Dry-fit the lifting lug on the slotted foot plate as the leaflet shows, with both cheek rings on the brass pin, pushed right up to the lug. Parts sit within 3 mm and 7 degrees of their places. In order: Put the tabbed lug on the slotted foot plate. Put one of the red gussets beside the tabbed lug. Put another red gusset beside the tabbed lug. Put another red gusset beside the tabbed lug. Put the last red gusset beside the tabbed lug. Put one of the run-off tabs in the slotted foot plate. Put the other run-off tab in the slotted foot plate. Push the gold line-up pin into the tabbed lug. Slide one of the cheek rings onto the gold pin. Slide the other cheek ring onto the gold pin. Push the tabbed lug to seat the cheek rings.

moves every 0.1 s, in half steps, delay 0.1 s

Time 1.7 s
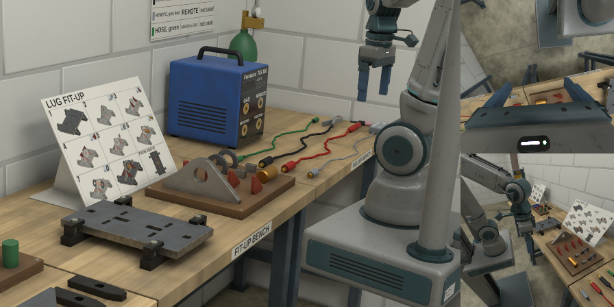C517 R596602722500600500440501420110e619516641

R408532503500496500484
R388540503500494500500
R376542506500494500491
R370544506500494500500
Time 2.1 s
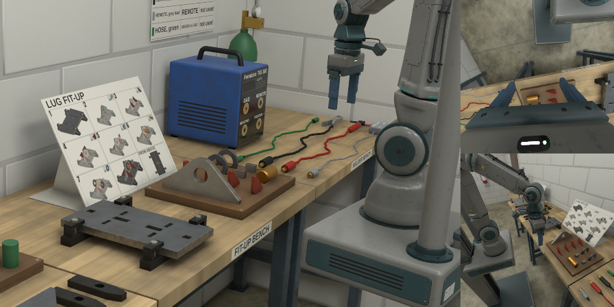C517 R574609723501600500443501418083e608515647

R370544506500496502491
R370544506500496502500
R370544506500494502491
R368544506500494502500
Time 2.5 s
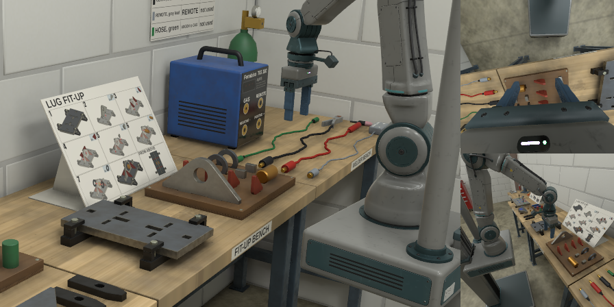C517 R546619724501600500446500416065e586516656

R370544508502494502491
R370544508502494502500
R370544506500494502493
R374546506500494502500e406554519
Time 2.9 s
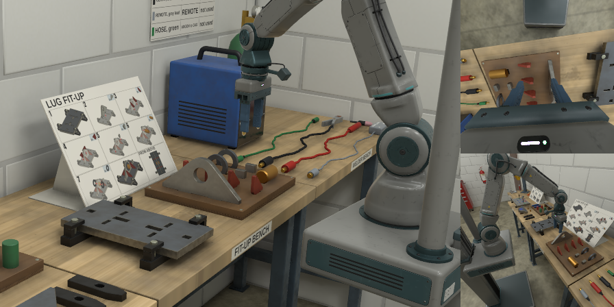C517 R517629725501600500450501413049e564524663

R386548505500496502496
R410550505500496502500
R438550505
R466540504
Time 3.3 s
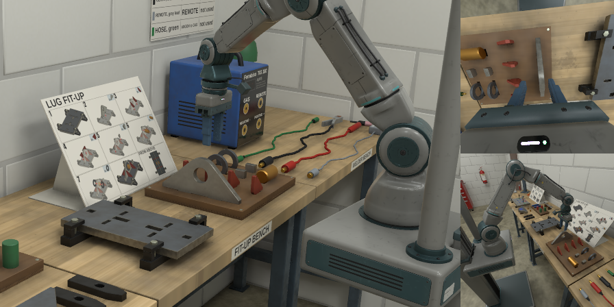C517 R495640726501600499453500412045e545536667

R486526502
R498512500
hold
hold
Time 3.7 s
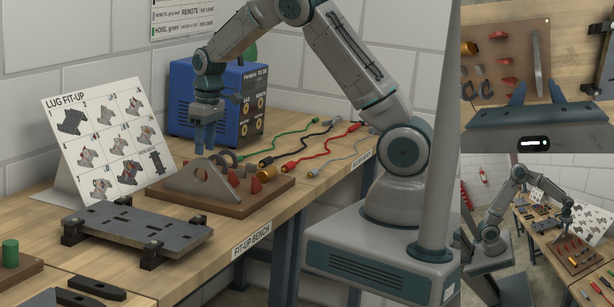C517 R492645726500600499453500412045e541540669

hold
R496516498
R494534496502500500500
R496548498
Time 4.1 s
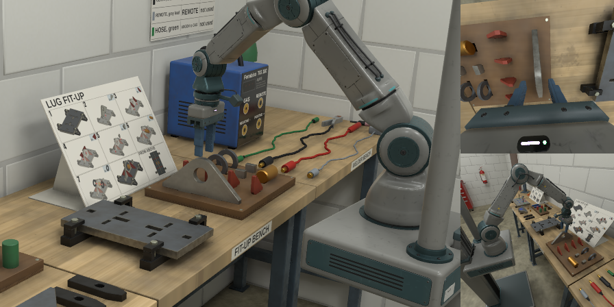C517 R492648726500600500453500412045e540540669

R498552500
R500546500
R502534500
R502520500
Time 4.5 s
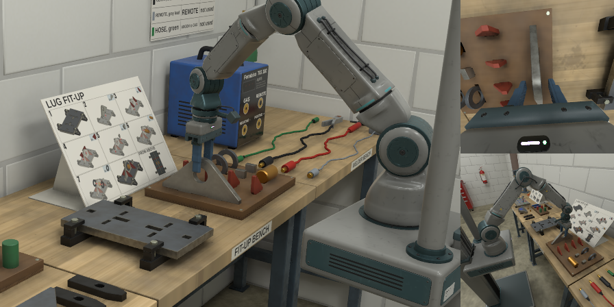C517 R492657726500600500453500412045e537545671

R500512500
hold
hold
R500498500500500500460
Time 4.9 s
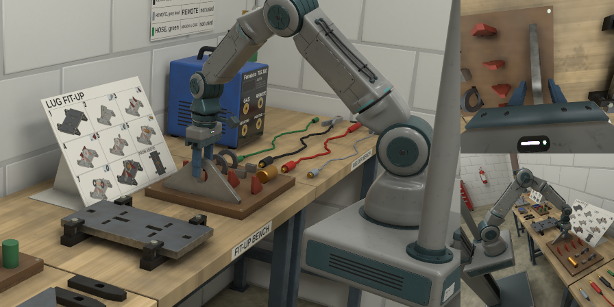C517 R492660726500600500453500412045e536546672

R500500500500500500460
R500500500500500500469
hold
hold
hold
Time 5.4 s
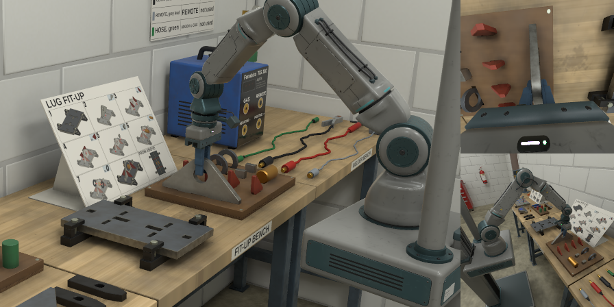C517 R492660726500600500453500412016e536546672

R500496500
R500492500
R500486500
R500478500
R502466500
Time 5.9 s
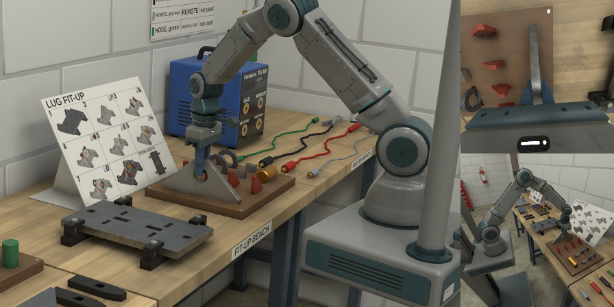C517 R492660726500600500453500412016e536546672

R500456502
R502444500
R500442500
R502452500
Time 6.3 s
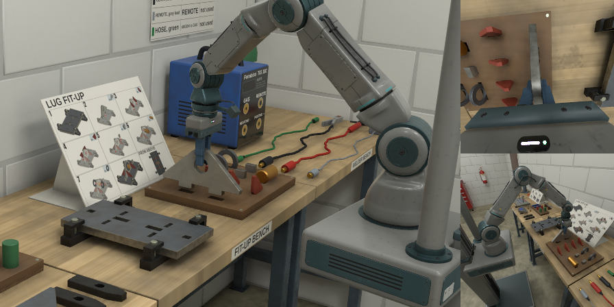C517 R491652726501600500453500412016e538543671

R502464500
R502472500
R500476498
hold
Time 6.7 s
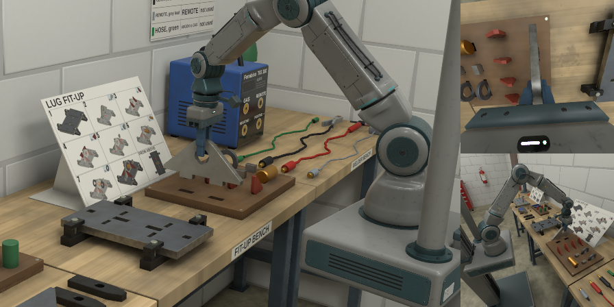C517 R492647726500600500453500412016e540540669

hold
hold
R502488500
hold
R504486500
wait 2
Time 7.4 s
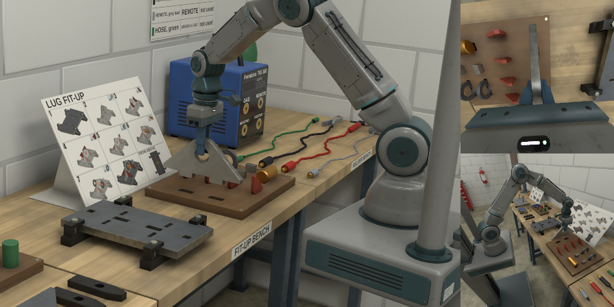C517 R492646726500600500453500412016e541540669

hold
R496488490
R492486478e494498484
R481484458
R471486440
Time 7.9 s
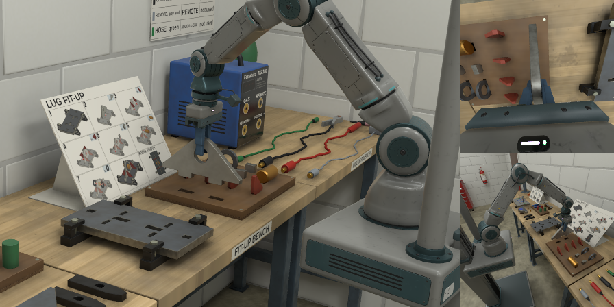C517 R491646724500600500453500412016e540540668

R461488420
R457488411
R453488405
R453488405
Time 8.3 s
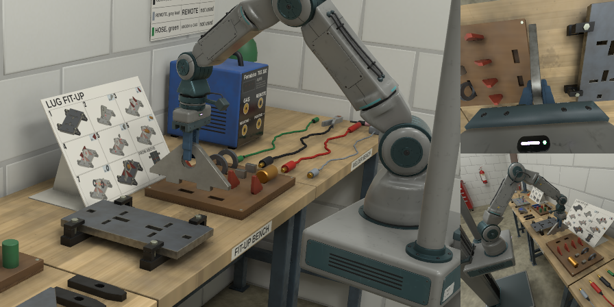C517 R482646708500600500453501412016e539539659

R453488405498498500500
R453488405
R453490407e483512450
R453490409e483514448
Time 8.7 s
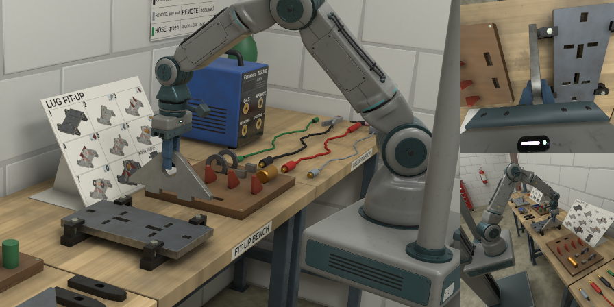C517 R473646690500600500453500412016e536539650

R457488415e487512458
R463486422e490510466
R471488438e492510472
R477488452500500502500e494506480
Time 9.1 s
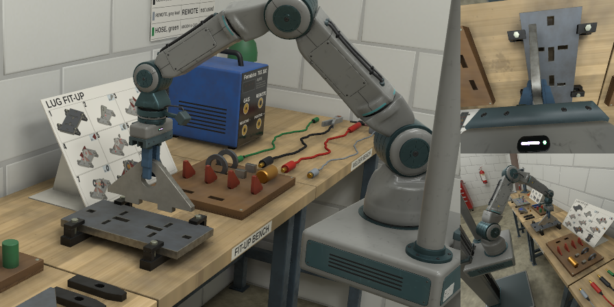C517 R462646669501600500453500412016e533543640

R486488470
R494486482
R498488492
hold
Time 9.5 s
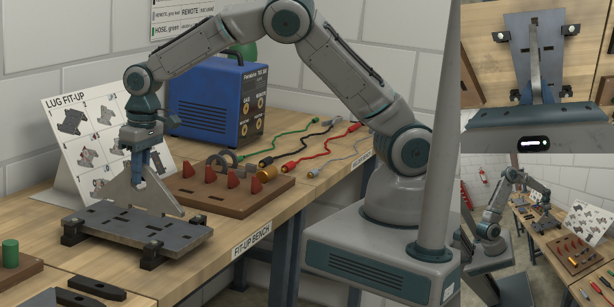C517 R458646661500600500453500412016e532544637

R502488500
hold
hold
hold
R500498498
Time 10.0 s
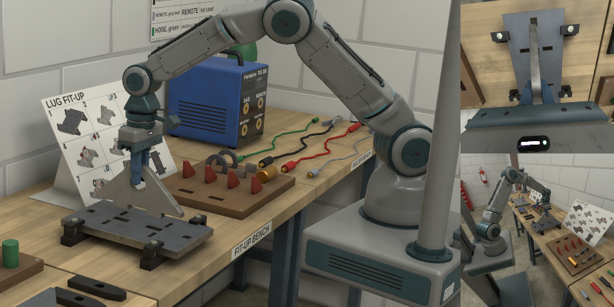C517 R457646661500600500453500412016e531544637

R500510498
R500514498
R502508500502502500500
R502502500
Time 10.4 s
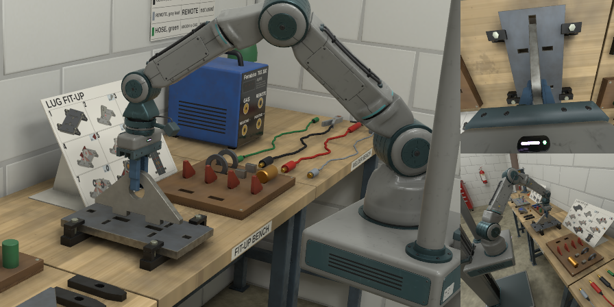C517 R457650661500600500453500412016e530546636

R502500500500500500500
R502500500
R502498502
R502500500
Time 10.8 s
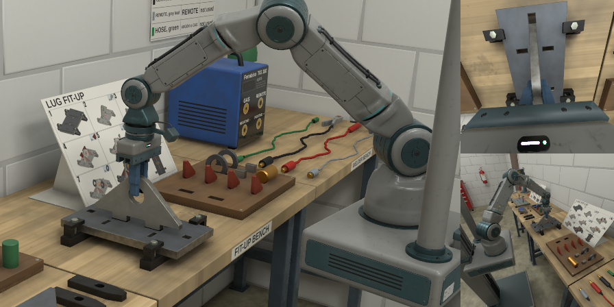C517 R457653661500600500453500412016e529547636

R502502500
R504506500
R502504500
R502496500
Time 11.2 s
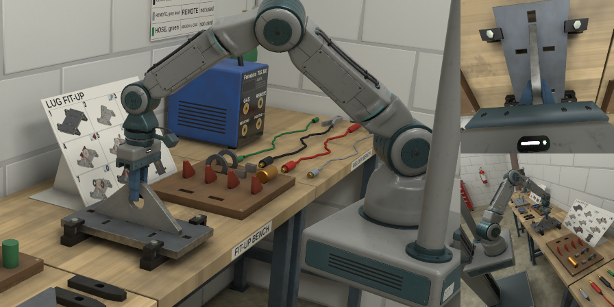C517 R457656661500600500453500412016e528549636

hold
hold
R502488500
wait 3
R502498500500500500517
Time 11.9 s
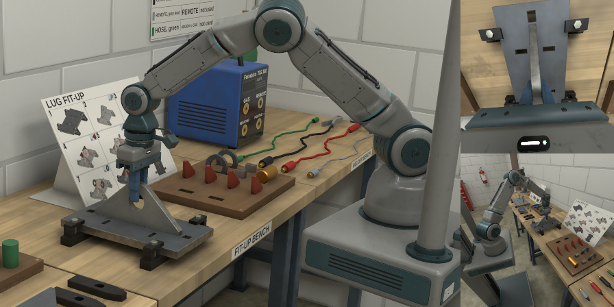C517 R457656661500600500453500412016e528549636

hold
R502502500
hold
hold
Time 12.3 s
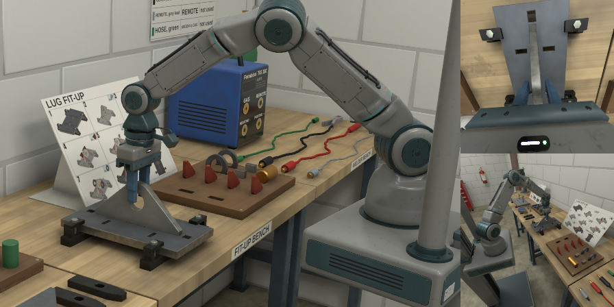C517 R457656661500600500453500412033e527549636

hold
R502500500
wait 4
R498500500
hold
hold
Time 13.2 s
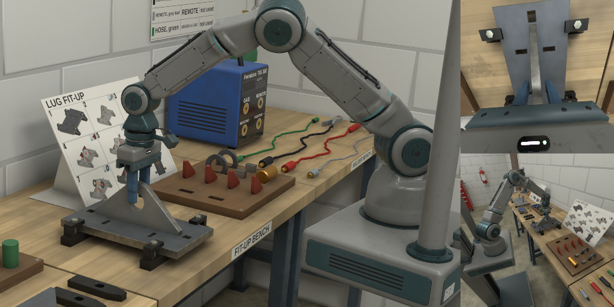C517 R457656661500600500453500412033e527549636

hold
R502488500
R502472502
R502448502
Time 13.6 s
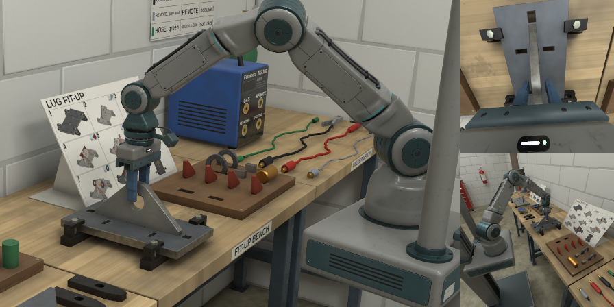C517 R457655661500600500453500412033e528549636

R502434502500498500500
R512444512500492500500
R526464528500484500500
R549480553500470500500
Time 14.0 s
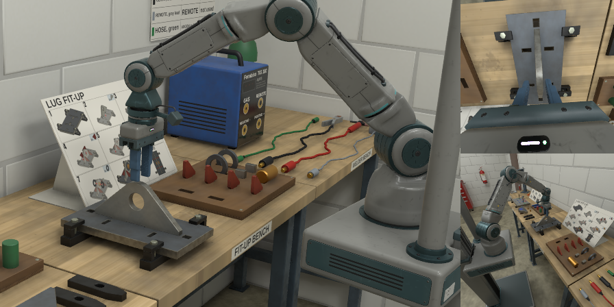C517 R459643662500600501457500410033e532543637

R567490571500456500500
R579496581500450500500
R581498585500448498500
R581500585500448498500
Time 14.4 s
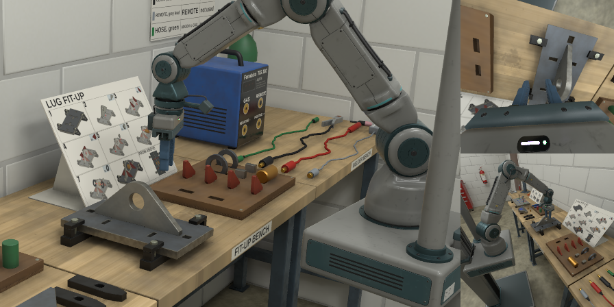C517 R473641678499600500488500401033e541535646

R581500587500448500500e539476544
R581498587500448500500
R579498585500448500500
R579500585500448500500
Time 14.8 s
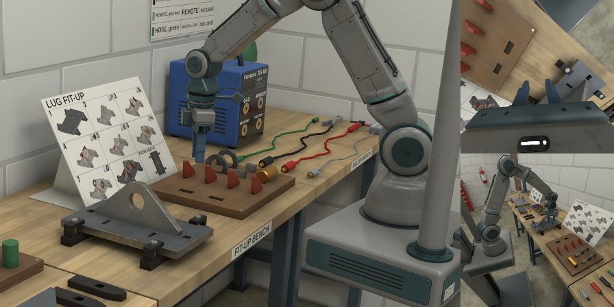C517 R489641694500600500522500402033e550530656

R581500585502448498500
R581500585502448498500
R579500587500448500500
R581500587500448500500
